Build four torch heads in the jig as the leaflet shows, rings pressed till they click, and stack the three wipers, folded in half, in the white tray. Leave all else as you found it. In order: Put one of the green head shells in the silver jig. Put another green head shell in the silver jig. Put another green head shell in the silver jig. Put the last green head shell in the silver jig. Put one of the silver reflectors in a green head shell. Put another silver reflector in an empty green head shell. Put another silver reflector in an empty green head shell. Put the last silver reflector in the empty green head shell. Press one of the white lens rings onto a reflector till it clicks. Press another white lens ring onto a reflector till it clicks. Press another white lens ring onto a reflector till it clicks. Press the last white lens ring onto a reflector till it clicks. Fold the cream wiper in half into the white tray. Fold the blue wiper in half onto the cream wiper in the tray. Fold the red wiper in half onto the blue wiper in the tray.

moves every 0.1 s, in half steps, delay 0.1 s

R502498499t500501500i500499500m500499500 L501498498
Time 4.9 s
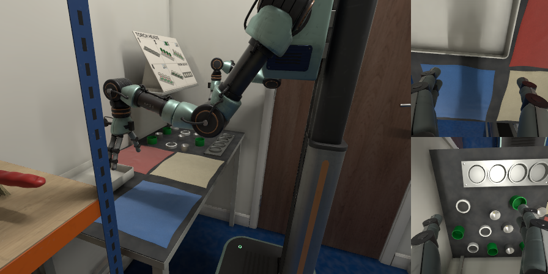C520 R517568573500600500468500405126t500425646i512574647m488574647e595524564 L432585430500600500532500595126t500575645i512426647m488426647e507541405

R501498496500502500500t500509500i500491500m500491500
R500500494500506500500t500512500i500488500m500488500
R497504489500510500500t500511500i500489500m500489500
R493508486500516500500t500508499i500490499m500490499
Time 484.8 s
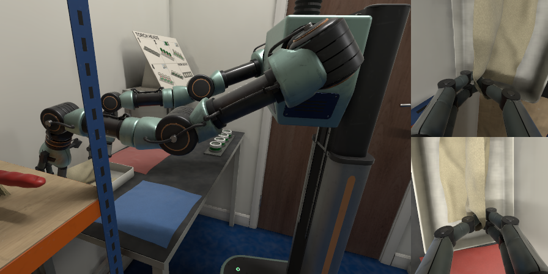C520 R400595441468594488410474535000t500495644i512501646m488500647e497528461 L385592398459590514585544469000t500500644i512495647m488499645e488540374

R488486507504502509500 L484482506504500507500
R484486506503504511500 L482482506504500509500
R483488508503504513500 L484488506504500509500
R485494508501504513500 L481492509503500511500
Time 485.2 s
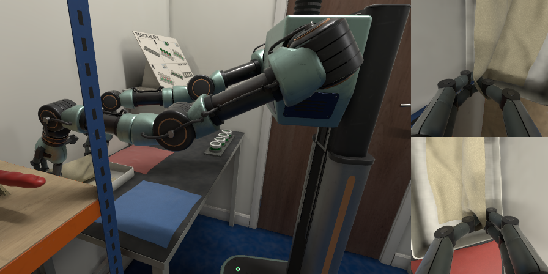C520 R396592442461591491413466536000t500495644i512501646m488500647e497527460 L381589399454587517582549471000t500500644i512495647m488499645e487537374

R485496510500504515500 L479492509503500511500
R482496512502504517500 L479494509503500511500
R483500510502504517500 L481496507503500511500
R483498508500504515500 L483496508503500511500
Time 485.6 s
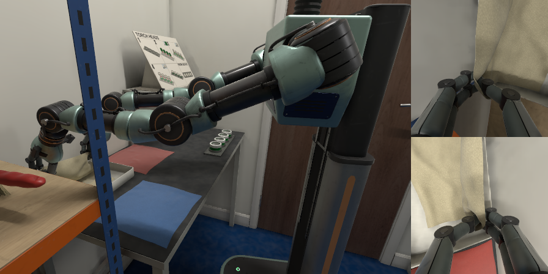C520 R391592444451587493418457538000t500495644i512501646m488500647e498529461 L376588401447583519578556472000t500500644i512495647m488499645e485534374

R490498506499502512500 L486496507502500509500
R495496505500502508500 L493496504502500507500
R499498504501502504500 L501498504m500519490
L502496501
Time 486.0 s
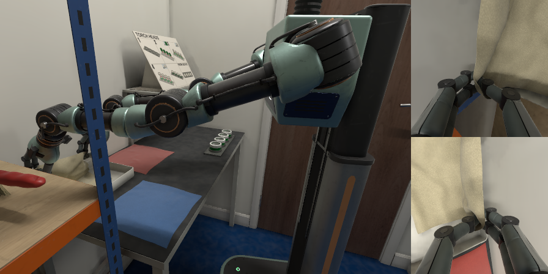C520 R387592445444582494423450540000t500495644i512501646m488500647e498530461 L372588403442579520574561473000t500500644i512496647m488501644e483530374

R506496502499500502500
hold
hold
L509498498
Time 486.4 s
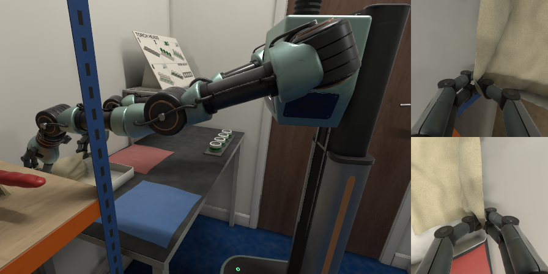C520 R387592446443582494424449540000t500495644i512501646m488500647e498530461 L371588403442579520574562473000t500500644i512495647m488501644e483529374

R508500500 L509500498
R511502499501498498500 L513502497
R513504499499498498500 L516502496498500499500
R513504499499498498500 L518506494499500498500
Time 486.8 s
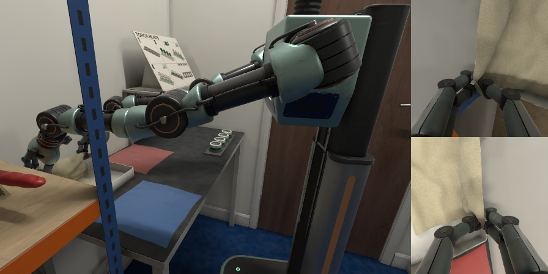C520 R387593445443582494423450539000t500495644i512501646m488500647e498530461 L372588403442579520574562473000t500500644i512495647m488500644e484531374

R515510498497498495500 L520508495499500498500
R513508497 L522510494499500498500
R515508498499498498500 L520510493499500498500
R516508496499496496500 L520510495499500498500
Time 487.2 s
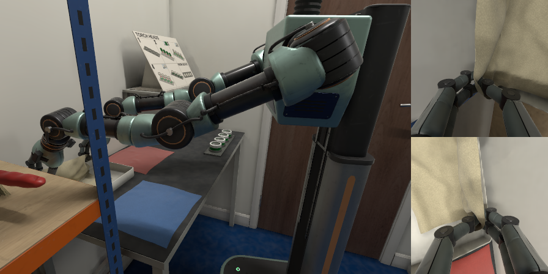C520 R389595445446584492421453539000t500495644i512501646m488500647e498530461 L375591401443580520575560472000t500500644i512495647m488501644e487537374

R516506496497496495500 L520510495499500498500
R515506498 L518510494499500498500
R517508498499498498500 L518512494
R516506496499498496500 L518512494
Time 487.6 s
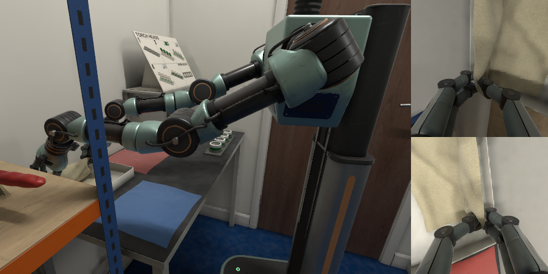C520 R391598444448585489419456538000t500495644i512501646m488500647e499532462 L379594400445581519576558472000t500500644i512495647m488500644e489542373

R514506495497498495500 L518512494499500498500
R513504497497496497500 L518510494
R515506500499496498500 L518512494
R515508498499498496500 L518512496501500498500
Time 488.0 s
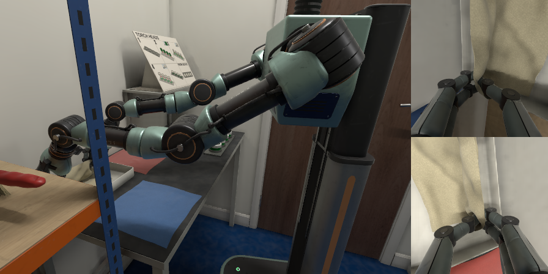C520 R393600443451586487417459537000t500495644i512501646m488500647e499532462 L382597399446582518577557471000t500500644i512495647m488501644e492546373

R516506496499498496500 L516512496
R515506498499498498500 L516514496499500498500
R515508498496498499500 L516516494
R513508499496498499500 L516514496
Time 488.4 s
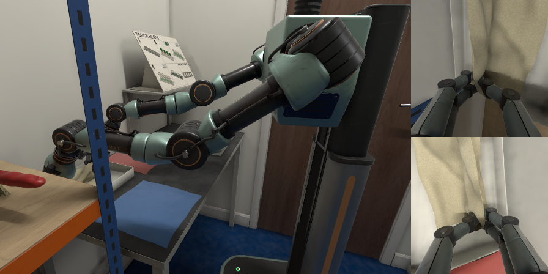C520 R395602442454588486415461536000t500495644i512501646m488500647e499533462 L385600398448583518578555471000t500500644i512495647m488501644e495549372

R513508499499498498500 L514512495
R513506499 L513512497
R511504499498498499500 L511510497
R509502498 L507504498499500498500
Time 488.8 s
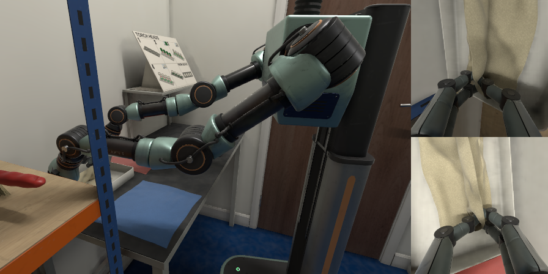C520 R397605442455588484414463535000t500495644i512501646m488500647e500534462 L388604397448583518578555471000t500500644i512495647m488501644e497552372

R508500500 L506502500
L504498501500498500500
L504498501
hold
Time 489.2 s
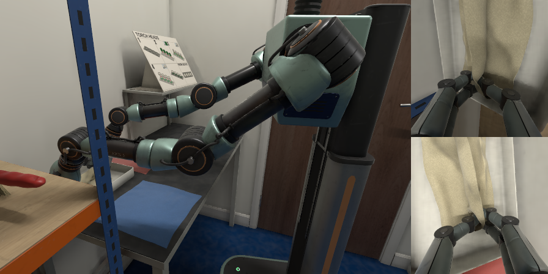C520 R397606442456588483414463535000t500495644i512501646m488500647e500535462 L389605397449584518579554471000t500500644i512495647m488501644e497552372

hold
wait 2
L500498500
hold
hold
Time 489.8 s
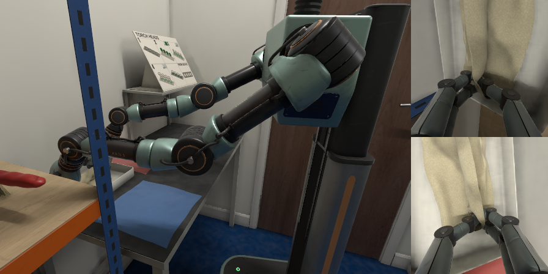C520 R397606442456588483414463535000t500495644i512501646m488500647e500535462 L388605397449584518579554471000t500500644i512495647m488501644e497552372

hold
Rt500522486i500481489m500481488 Lt500477485i500520488m500515492
Rt500507494i500497495m500497495 L502496499498500499500t500495494i500505494m500500498
Rt500488500i500515499m500516499 L502496501499500498500t500516500i500488499m500483502
Rt500481502i500521500m500520500 L502496501499500496500t500522501i500484499m500482502
Rt500477503i500522501m500524501 L502498501498500493500t500526503i500480501m500476504
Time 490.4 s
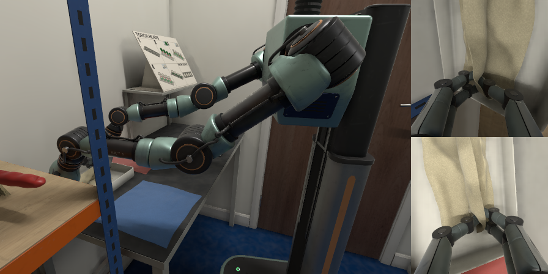C520 R397605442456588483414463535000t500492642i512507645m488506645e500535462 L388605397450585517580553471000t500503642i512491645m488499642e496551372

Rt500486502i500514501m500516501 L502498501498500493500t500523503i500486501m500476504
Rt500495501i500505501m500507501 L502496501498500493500t500508501i500494501m500489502
Rm500501500 L502494501496500493500t500501500m500497500
R508496500501500498500t500501500 L504494499496500491500t500496500i500501500m500502500
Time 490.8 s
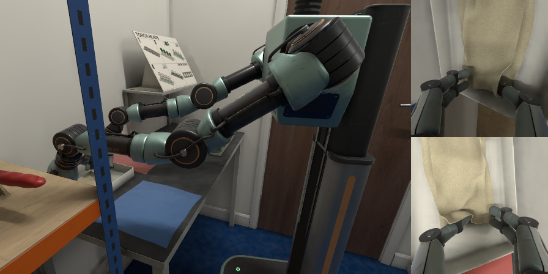C520 R397605442456588483414463535033t500475646i512524647m488524647e500535462 L388605397454588515582548470036t500528646i512475647m488474647e494548372

Rt500501500i500499500 L506494500496500491500
R508494500499498498500m500499500 L506496500496500491500i500501500
R511494499499498496500 L506496500498500491500m500501500
R513494499499498496500 L506494500498500491500
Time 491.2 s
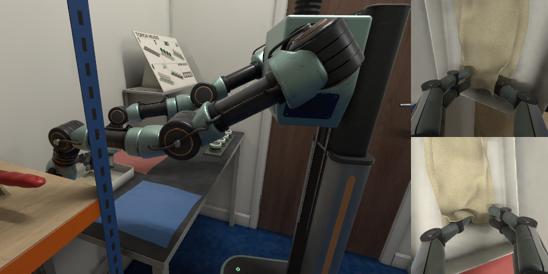C520 R398605441458589482413465535031t500476646i512523647m488523646e500534462 L389605397461591513585541469030t500524646i512476647m488476647e490543373

R513494497 L507494498496500493500
R511494499499500498500 L506492500496500493500
R511494499 L508494500498500493500
hold
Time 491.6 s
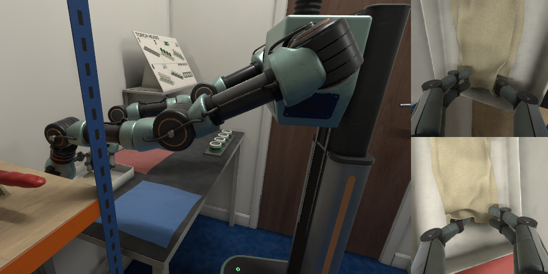C520 R399605441460590482412468534030t500476646i512523647m488523647e500535462 L389604397466593511588536468030t500524646i512477647m488477647e487538374

R508498500501498498500 L507496498499500498500
hold
L504496499
hold
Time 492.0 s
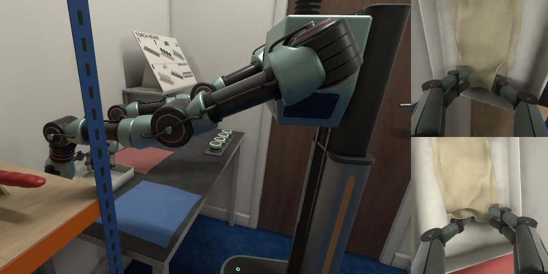C520 R400605441461590482411468534030t500476646i512523647m488523647e500534462 L390604396468594510588534468030t500524646i512477647m488477647e486536374

hold
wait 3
L506496500
hold
hold
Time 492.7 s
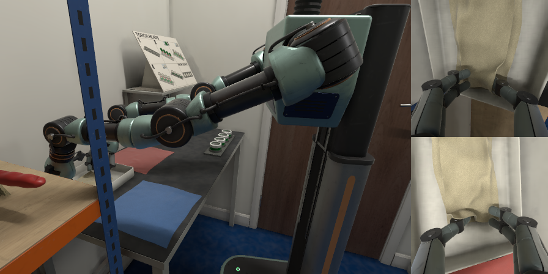C520 R400605441461590482411468534030t500476646i512523647m488523647e500534462 L390604396468594510588534468030t500524646i512477647m488477647e486536374

hold
R508496502 L506496500
R510496503499500498500 L509496498501500498500
R515496504500498494500 L511494497499500496500
R517494507500498492500 L509492496498500493500
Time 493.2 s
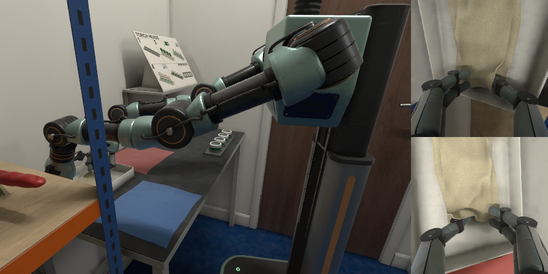C520 R400605441462590481411469534030t500476646i512523647m488523647e500535462 L390604396468594510589533468030t500524646i512477647m488477647e486536374

R520496510500498492500 L511494497496500491500
R520494510502498492500 L511492497496500491500
R520494510503498490500 L513492497496500491500
R519494507501496490500 L514490495496500493500
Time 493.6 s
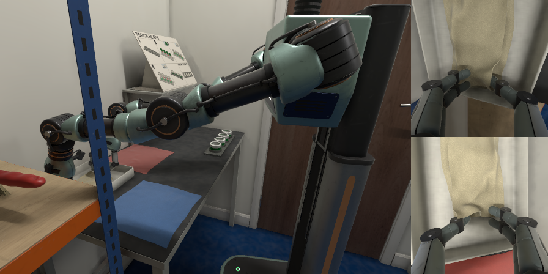C520 R403605443468593481409475532030t500476646i512523647m488523647e501535463 L391604396474596508591527467030t500524646i512477647m488477647e483530374

R521492508501496490500 L516488494496500493500e490464499
R523488508503498490500 L520486495498500491500
R523482506503498488500 L519478497498500491500e498492501
R526478503504498486500 L518476494496500493500e502506501
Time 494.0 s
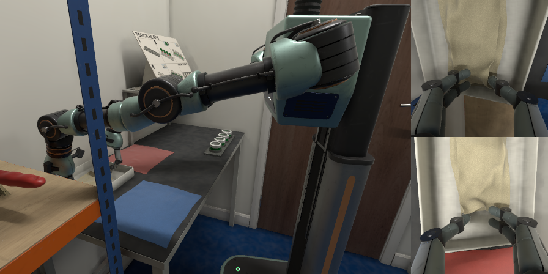C520 R407603444475595482406481530030t500476646i512523647m488523647e500535464 L393602395480598506592521467030t500524646i512477647m488477647e480521375

R524474502504498486500 L518472494496500493500e508516500
R523470500505498489500 L519470497498500493500e508522500
R519460499505498491500 L519462499500500494500
R519454497502498492500 L516458500499500496500
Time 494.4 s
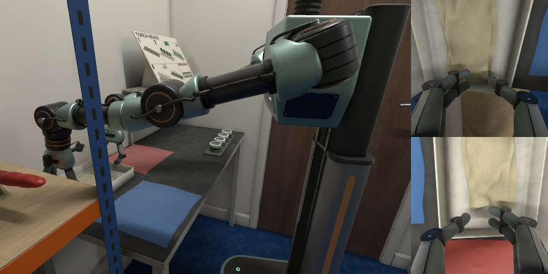C520 R411599445484598485405489528030t500476646i512523647m488523647e500533463 L396597394486599504593515466030t500524646i512477647m488477647e481525375

R516448494502498494500 L514454502497500495500
R514448493502498494500 L512454503497500495500
R512448495502500494500 L510454503
R512452495502500494500 L510460501499500498500
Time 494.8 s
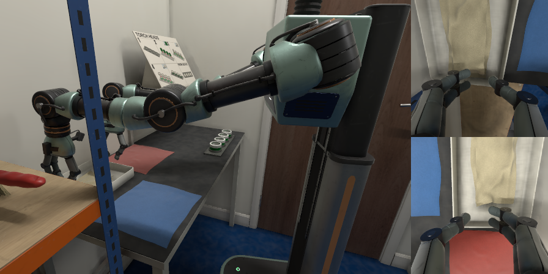C520 R414588444489598486404493526030t500476646i512523647m488523647e500533461 L398588395489599503593511466030t500524646i512477647m488477647e482527375

R510462494 L510468501499500496500
R507478498 L508476500
R504490499
L504496499
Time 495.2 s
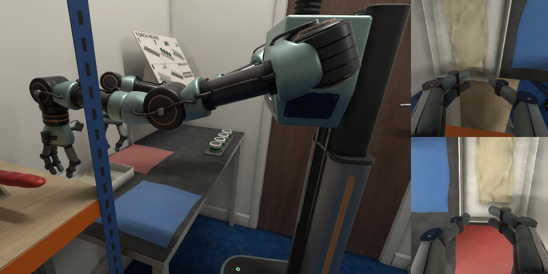C520 R415581443492599487404496526030t500476646i512523647m488523647e499531460 L399581395491600502594509466030t500524646i512477647m488477647e482526376

hold
hold
R504496501
hold
